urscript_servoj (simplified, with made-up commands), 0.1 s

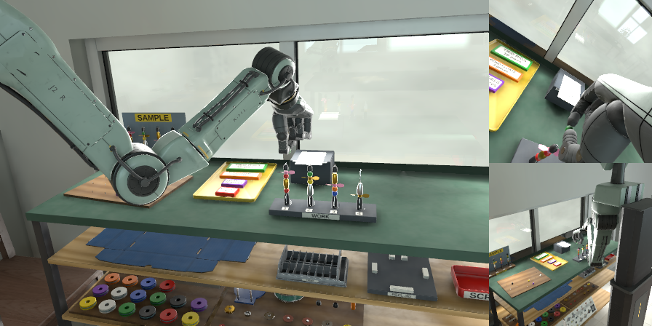R joints 43 25 100 23 -91 -29, 589 -338 153, 5 0 -100, 99 -11 5, 0, tips 22 41 129, 25 67 131, 8 53 81, -13 50 72. Torso joints 672. Base. Camera -364 -591 466, 88 35 -32, 35 -94 -6
servoj([0.7464, 0.4315, 1.7448, 0.3995, -1.5852, -0.5095])
rq_move(255)
set_thumb([0.022, 0.041, 0.129])
set_index([0.025, 0.067, 0.131])
set_middle([0.008, 0.053, 0.081])
set_ring([-0.013, 0.050, 0.072])
set_torso([0.672])
set_base([0.000, 0.000, 0.0000])

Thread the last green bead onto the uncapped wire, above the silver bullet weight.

servoj([0.8294, 0.5260, 1.5838, 0.4737, -1.5755, -0.6422])
set_thumb([0.023, 0.045, 0.127])
set_index([0.025, 0.064, 0.129])
set_middle([0.008, 0.053, 0.080])
set_base([0.000, 0.000, -0.0002])
